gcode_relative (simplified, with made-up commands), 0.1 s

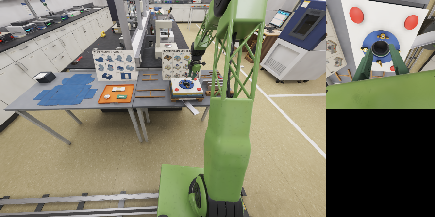R 867 33 164, 1 1 -100, -88 -47 -1, 43. Base. Head 5 49. Camera 18 202 704, 66 6 -75, 9 -100 0

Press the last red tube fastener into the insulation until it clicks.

G91 G1 X0.0 Y0.0 Z0.0 A0.0 B0.0 C0.0 S42.3
M100 (base) 2.7 -30.6 1.4
